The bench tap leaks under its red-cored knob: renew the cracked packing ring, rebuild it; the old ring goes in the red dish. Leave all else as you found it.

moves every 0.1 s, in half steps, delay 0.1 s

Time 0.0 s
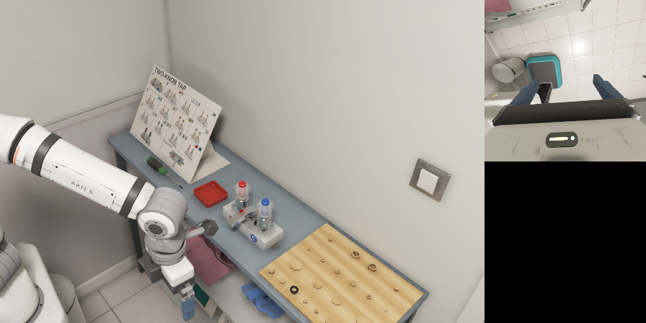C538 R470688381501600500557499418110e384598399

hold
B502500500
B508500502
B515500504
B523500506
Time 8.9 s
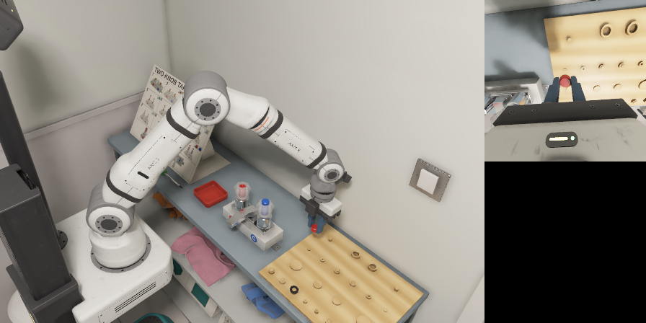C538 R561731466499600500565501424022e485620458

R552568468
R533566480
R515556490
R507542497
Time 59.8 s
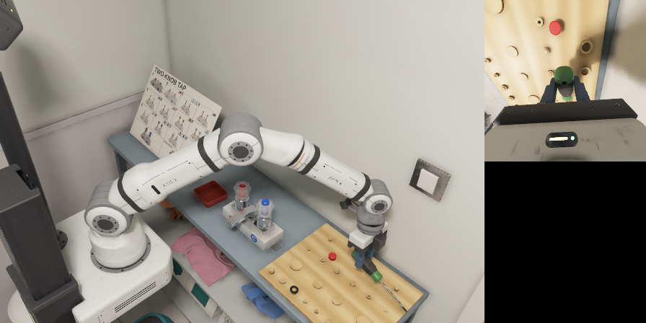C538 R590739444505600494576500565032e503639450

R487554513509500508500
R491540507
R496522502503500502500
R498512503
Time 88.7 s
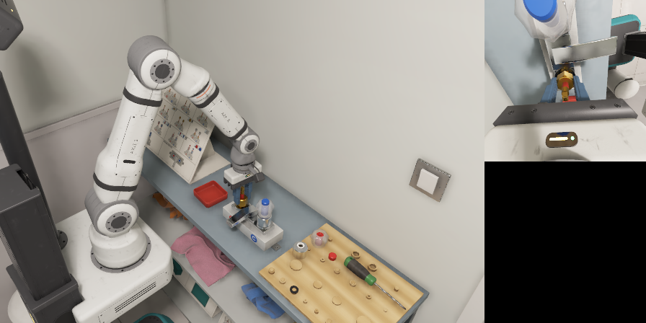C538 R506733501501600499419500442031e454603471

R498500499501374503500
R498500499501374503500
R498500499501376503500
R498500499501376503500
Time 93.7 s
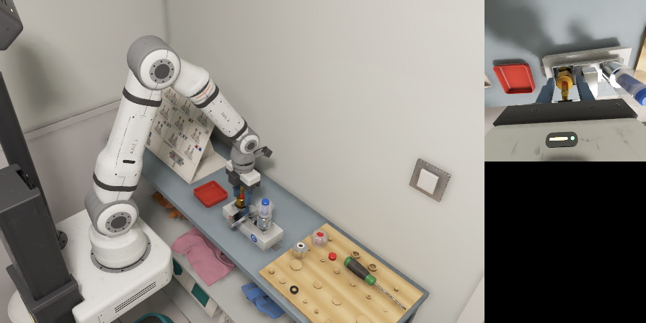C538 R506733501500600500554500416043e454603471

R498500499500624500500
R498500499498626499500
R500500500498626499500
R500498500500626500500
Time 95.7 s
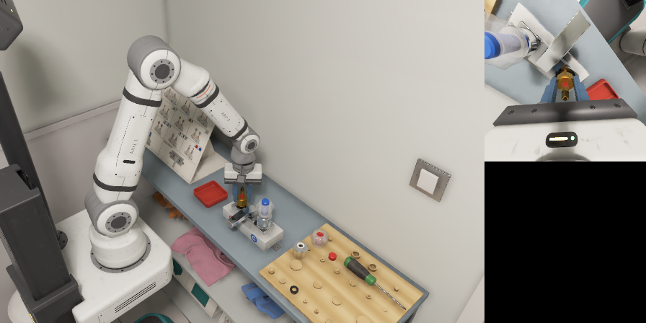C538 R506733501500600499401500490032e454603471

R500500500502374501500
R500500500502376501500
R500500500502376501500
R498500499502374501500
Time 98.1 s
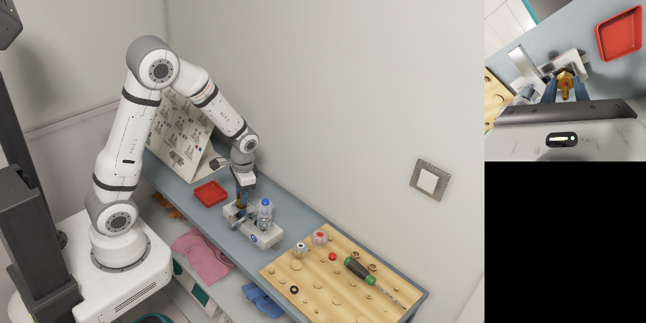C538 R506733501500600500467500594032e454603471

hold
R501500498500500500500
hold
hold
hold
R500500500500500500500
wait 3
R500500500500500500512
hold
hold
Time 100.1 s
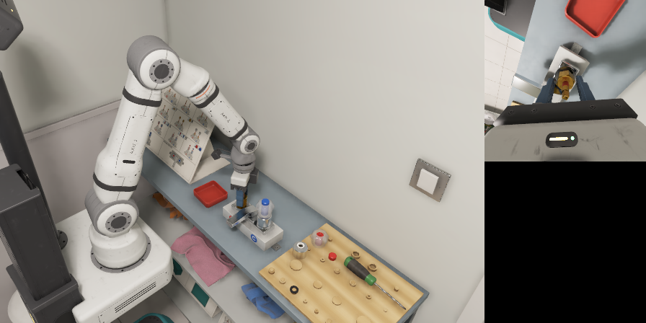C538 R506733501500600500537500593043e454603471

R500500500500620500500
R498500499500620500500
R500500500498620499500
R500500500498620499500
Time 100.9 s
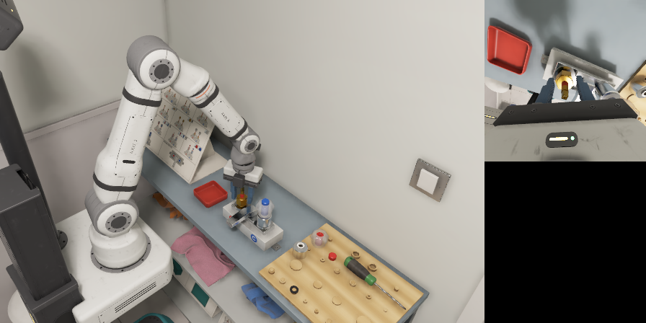C538 R506733501500600500593500463043e454603471

R500500500500620500500
R500498500500620500500
R500498500500622500500
R500500500500620500500
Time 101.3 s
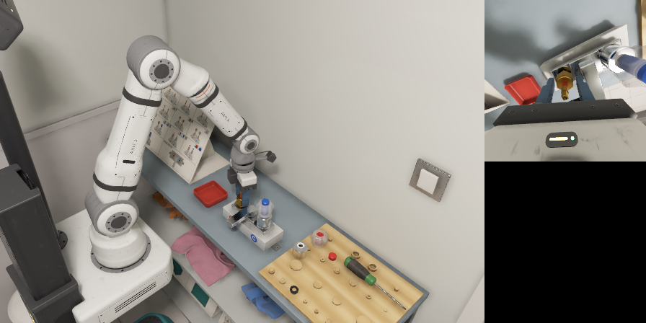C538 R506733501500600500525500403043e454603471

R500500500500620500500
R500500500500612500500
R500500500498574499500
R500500500500532500460
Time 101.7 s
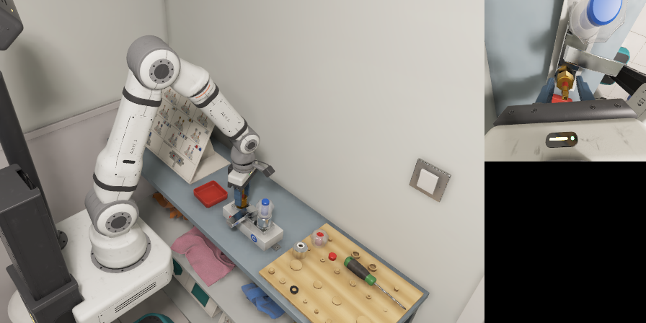C538 R506733501500600500446500416043e454603471

R500500500500506500460
R500498500500500500460
hold
R498500499500492500500
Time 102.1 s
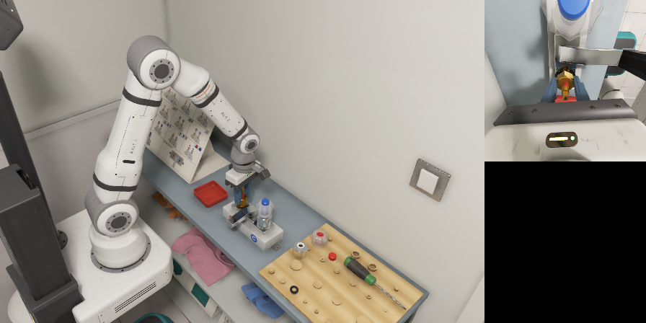C538 R506733501500600500434500425032e454603471

R498498499500452500500
R498498499500410500500
R498498499500384500500
R498498499502380501500
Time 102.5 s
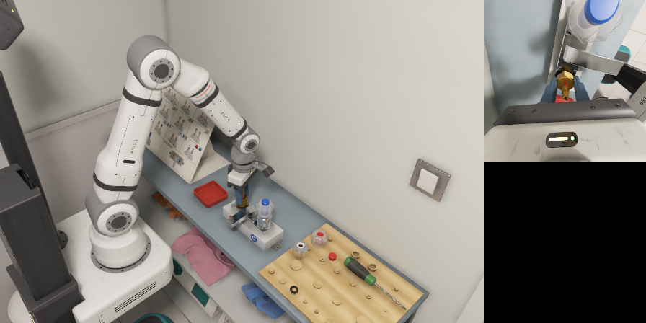C538 R506733501500600500460500408031e454603471

R498498499502378501500
R499498497502378501500
R499498497502380501500
R499498497501380503500
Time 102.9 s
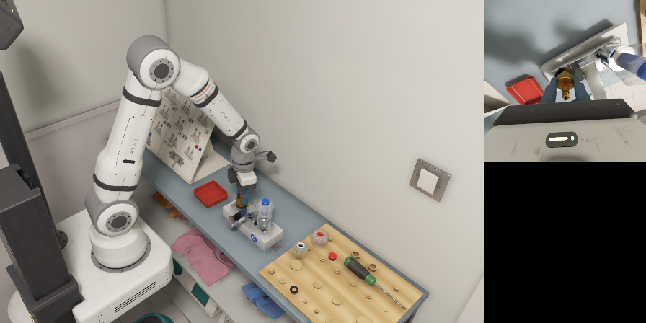C538 R506733501501600500541500409031e454603471

R499498497501378503500
R499496497501378503500
R500496496501380503500
R500496496501380503500
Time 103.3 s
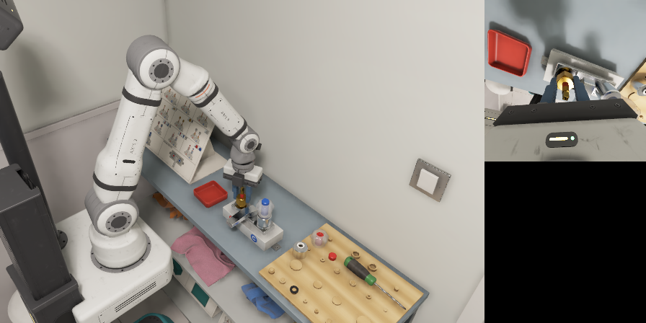C538 R506733501501600500595499470031e454603471

R500496496501378503500
R500496496501378503500
R500496496501380503500
R502496497499380502500
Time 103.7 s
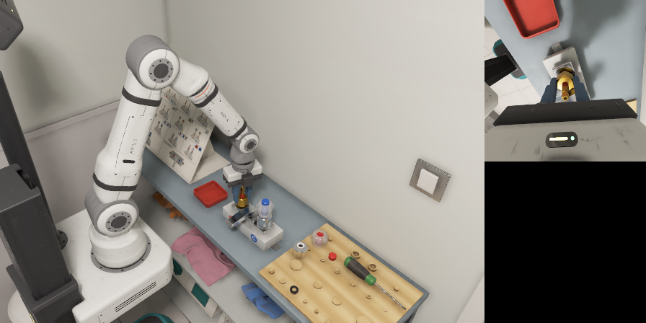C538 R506733501500600500586499550031e454603471

R502496497500378500500
R502496497500378500500
R502496497500380500500
R502494497501388503500
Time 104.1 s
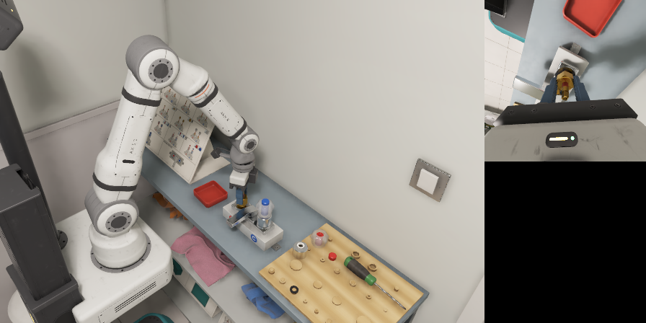C538 R506732501500600500530500595031e454603471

R503496499500426500500
R503498499500468500500
hold
R501500498
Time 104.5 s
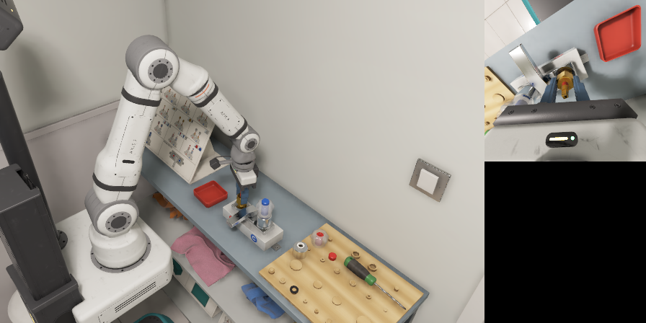C538 R506732501500600500467500594031e454603471

hold
R501496498
R501486498
R503470499
R503452499
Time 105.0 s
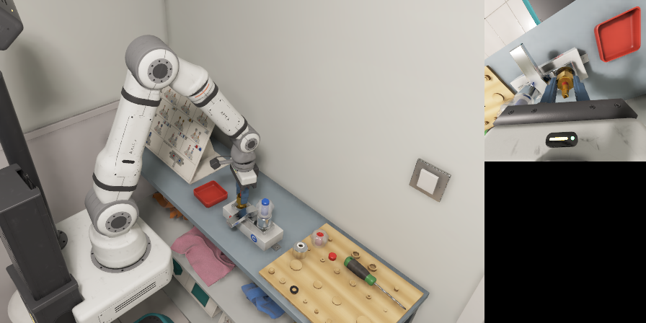C538 R506731501499600500467500594031e453603470

R500434500
R500422500
R501418498500504500500
R504422493500510500500
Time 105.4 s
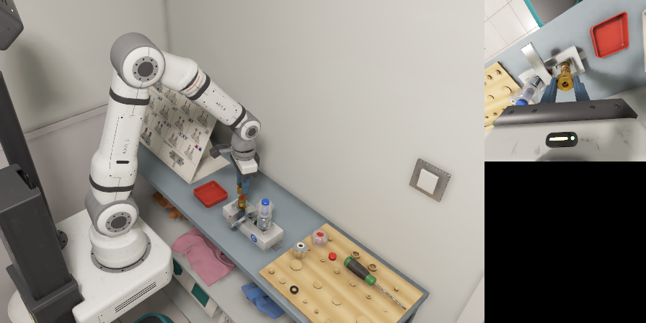C538 R506719501500600500467500594031e445600466

R513438482500526500500
R525458466499548502500
R538480448499570502500
R546496434498590499500
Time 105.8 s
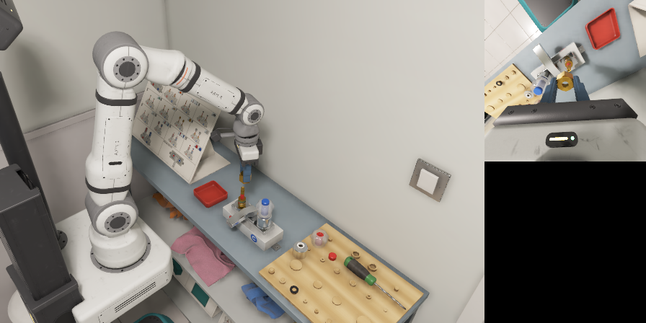C538 R508706497500600500485500599031e439598461

R550506427498600499500
R552510424498606499500
R554514425498606499500
R552518424498606499500
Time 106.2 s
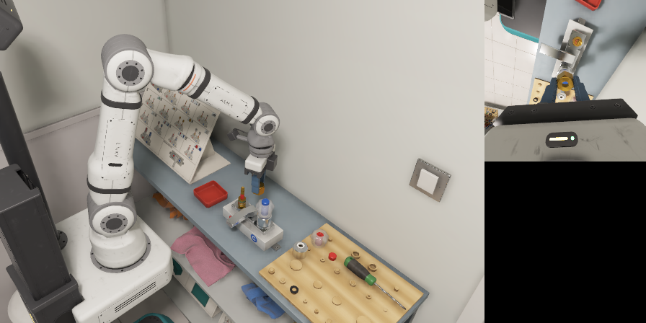C538 R517706485500600501541500591031e444599459

R552526424498606499500
R552538424498606499500
R552552424497604501500
R552562424497604501500
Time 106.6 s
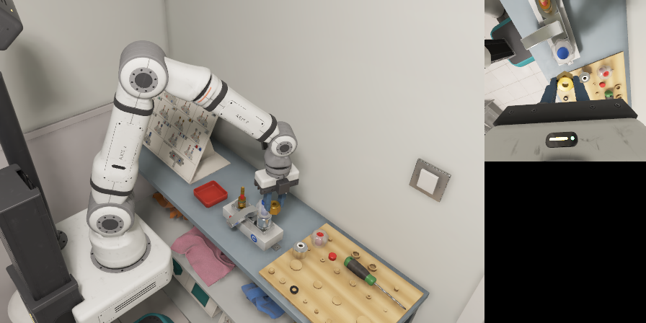C538 R528710470500600501592500539031e453601457

R552568424498606499500
R552570424498606499500
R550572427498602499500
R547574433498596499500
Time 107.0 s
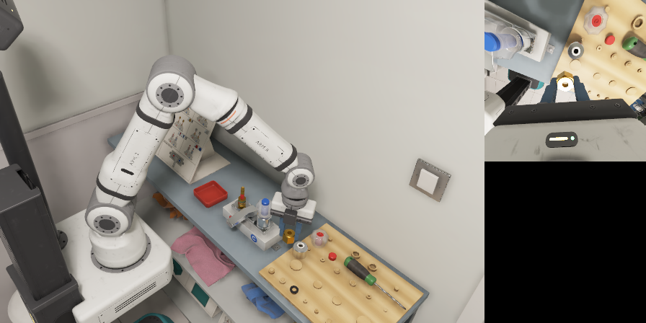C538 R540725453500600500591500458031e468608452

R538574444498580499500
R528572461500558500500
R516564477500534500500
R508552491
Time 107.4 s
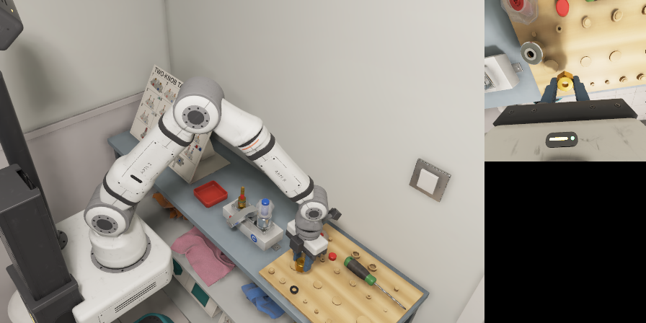C538 R548740441500600500555500416031e482617447

R502534497499504497500
R500518500
hold
R500502500
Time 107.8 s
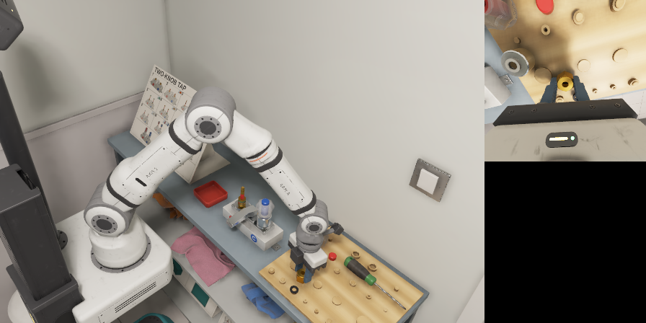C538 R549748440500600500549500413031e487621446

hold
hold
R500500500
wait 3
R500500500500500500512
hold
hold
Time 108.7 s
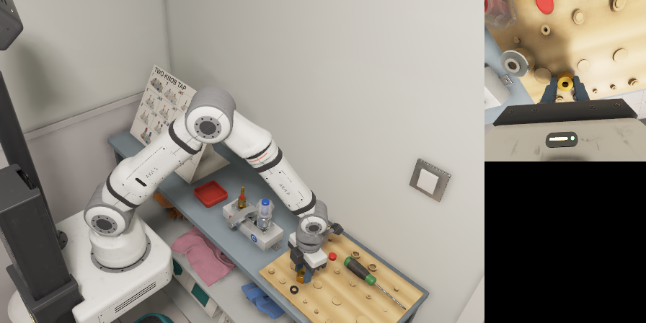C538 R549748440501600500549500413032e487621446

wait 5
R500500500
hold
hold
R500488500
R499472502
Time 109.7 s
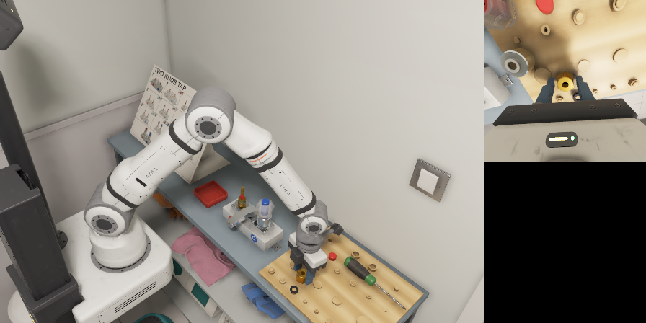C538 R549748440500600500549500413043e487621446

R492446509
R482426522499498502491
R471416541500496500500
R460420560500494500500
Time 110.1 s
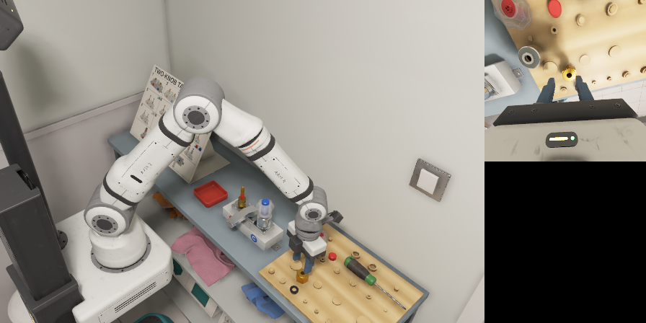C538 R547738442500600500549500413041e481616447

R451424571500492500500
R448426576499492502500
R446428579501492503500
R445434581502492501500
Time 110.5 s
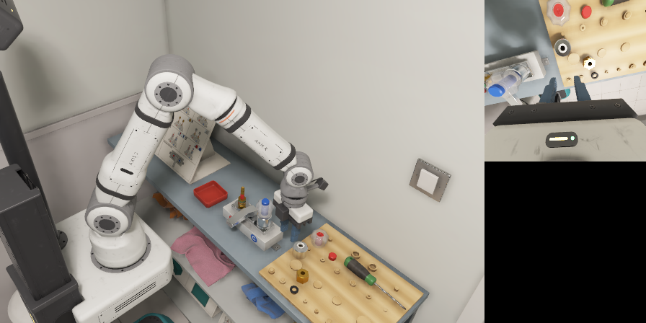C538 R538723455501600499553499415034e465606453

R443446585502492501500
R438460589500492500500
R435480594500492500500
R433496597502492501500
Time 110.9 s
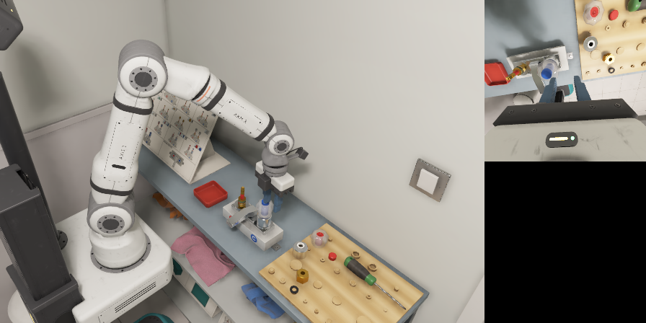C538 R525711474501600499558499419034e451600458

R433510597501490503500
R437520595501490503500
R444534583502492501500
R454548566502494501500
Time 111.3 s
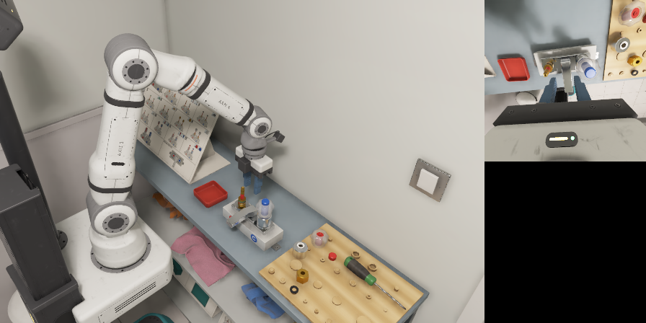C538 R512713493500600499563499423034e444599462

R471562541
R485572521
R496568507
R497556501
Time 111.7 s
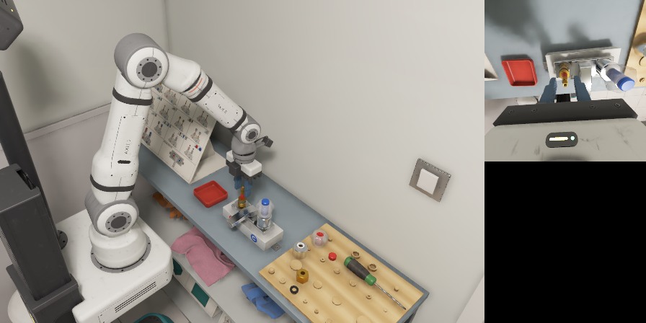C538 R506724501500600500565500424034e448601468

R500534500
R500518500
R500506500
hold
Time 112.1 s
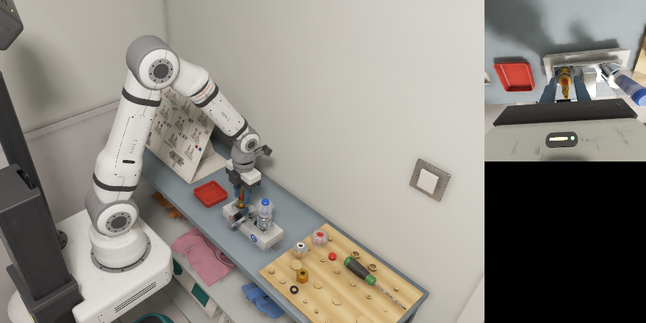C538 R506732501500600500565500424034e454603471

hold
R500500500500498500466
hold
hold
hold
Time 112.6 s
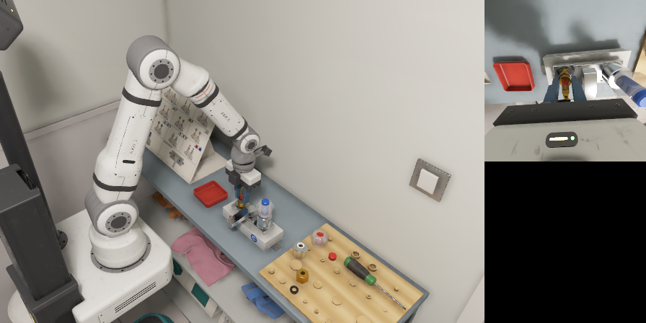C538 R506732501500600500566500425024e454603471

hold
hold
R500490500
R500480500
R500460500
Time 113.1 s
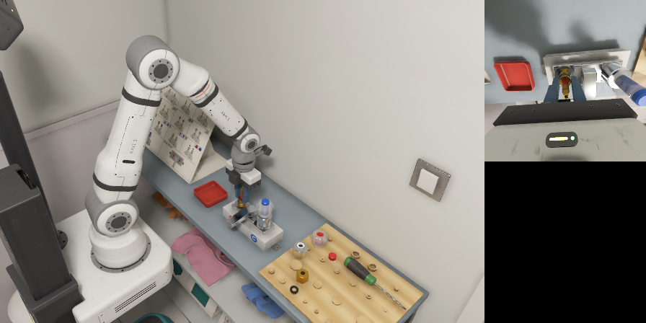C538 R506731501500600500566500425023e454603471

R500444500
R500428500
R501420498
R510424492
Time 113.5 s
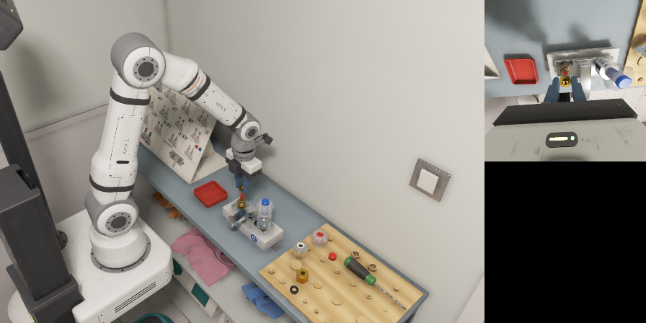C538 R506719501500600500566500425023e447600467

R520438482
R539460462
R556480445
R570500430
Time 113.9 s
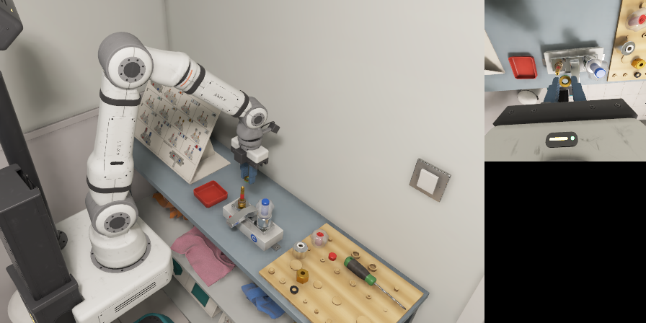C538 R511708496500600500566500425023e441598462

R578510423
R580518420
R579524422
R576536424
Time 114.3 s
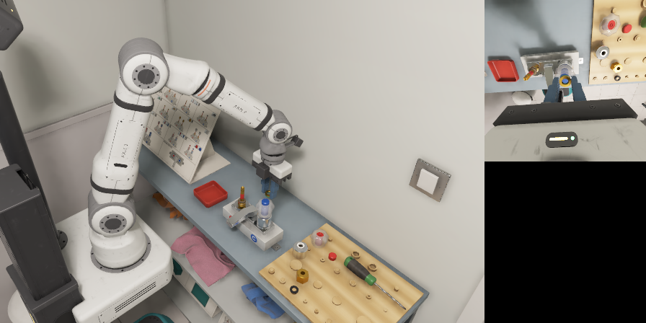C538 R527710480499600500566501424023e451601461

R573546427
R571560431
R568568433
R566572437
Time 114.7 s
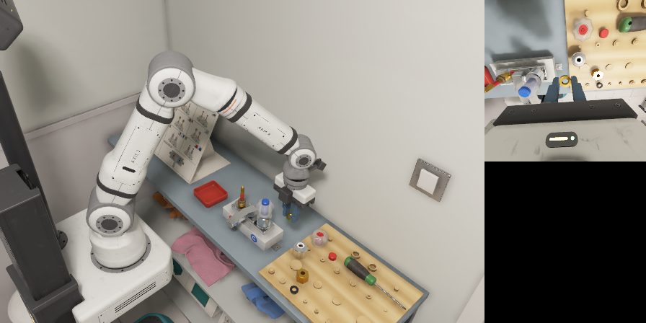C538 R542720466499600500566501424023e465606458

R564572436
R562574439
R556574445
R542574460
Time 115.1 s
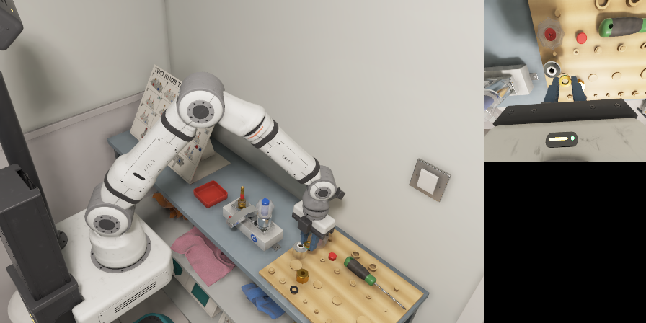C538 R553733455499600500566501425023e481616453

R528570472
R514560488
R505544496
R500526500
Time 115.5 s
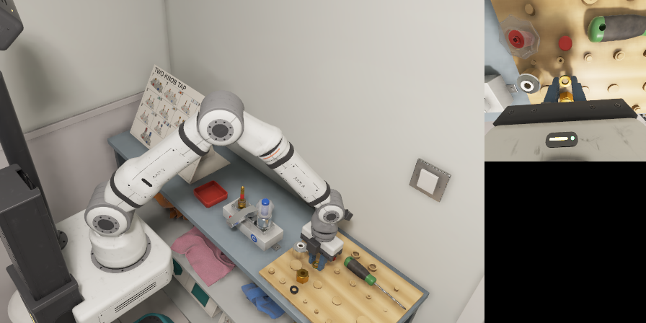C538 R560748448500600500566500424023e492625450

R497514501
R500504500
hold
hold
R500500500501500498511
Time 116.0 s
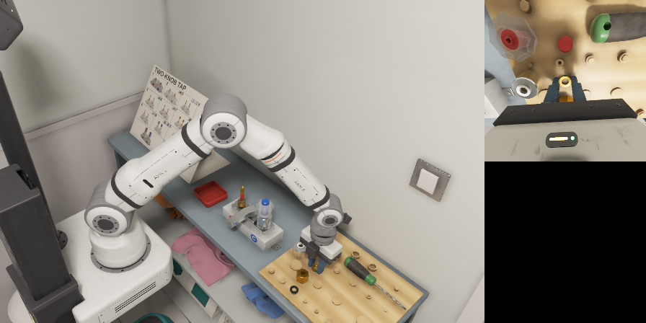C538 R560750448500600500566500425023e494627450

hold
hold
hold
hold
